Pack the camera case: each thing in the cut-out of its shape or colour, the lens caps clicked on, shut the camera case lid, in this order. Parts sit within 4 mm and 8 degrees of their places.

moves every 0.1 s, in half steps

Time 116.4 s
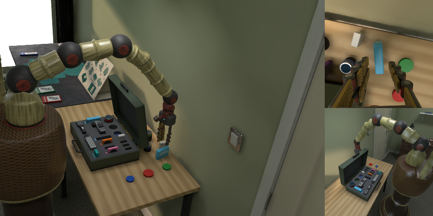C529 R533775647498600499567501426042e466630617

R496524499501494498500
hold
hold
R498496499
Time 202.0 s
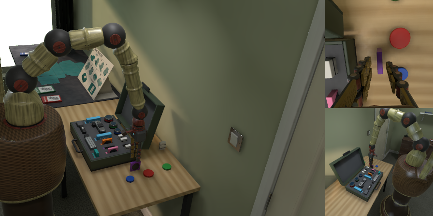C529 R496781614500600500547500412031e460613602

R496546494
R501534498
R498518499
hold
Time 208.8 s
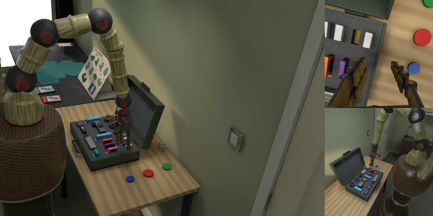C529 R481768622505600508572502431056e444599604

R584490489508462490500
R585494500509462492500
R582498509511462493500
R580498513511462493500
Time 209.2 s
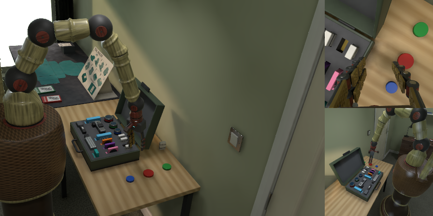C529 R496767621507599515586501450056e447605596

R577498516511462493500
R576496520511462493500
R574498524512464496500
R576500526512464496500
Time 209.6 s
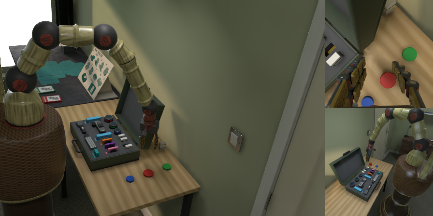C529 R514767625505597525597501478056e452614593

R576502530514464496500
R574504538513462498500
R569508551513462498500
R563514564513464498500
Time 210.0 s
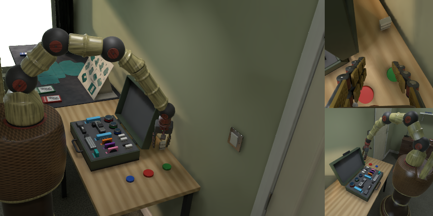C529 R530769633497594534600502504056e461627593

R543520583513464498500
R524524595513466500500
R505526603511470499500
R493526599508478501500
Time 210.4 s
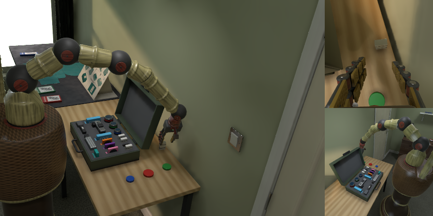C529 R537775651487591540596501528056e467643601

R487526576506488500500
R488526547
R492516518
hold
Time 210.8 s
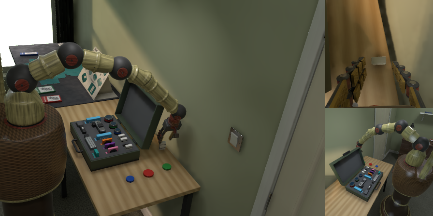C529 R536780662484590541594501534056e468651606

hold
hold
hold
R495496502
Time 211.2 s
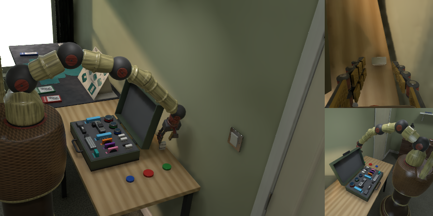C529 R535780662485590541594501534056e468651606

hold
hold
hold
R493516508
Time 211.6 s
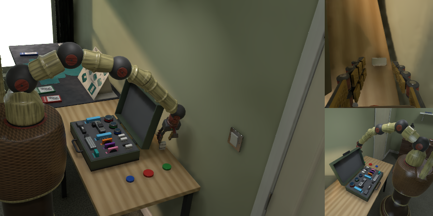C529 R535780662485590541594501533056e467651607

R490536516501498498473
R489546519
R493536519
R494518511
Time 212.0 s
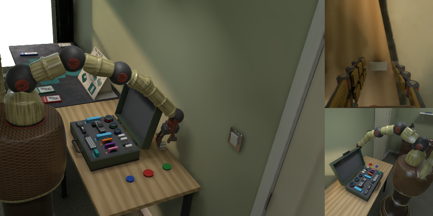C529 R534789666484590541594500534055e468658609

hold
R496492499500500500500
hold
hold
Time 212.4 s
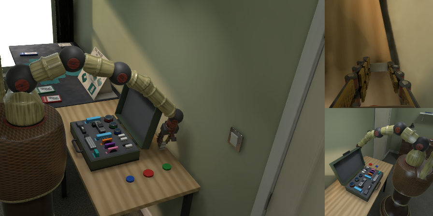C529 R534789666484590541594500534037e468659609

hold
hold
hold
R499484485500500500490
R500470468
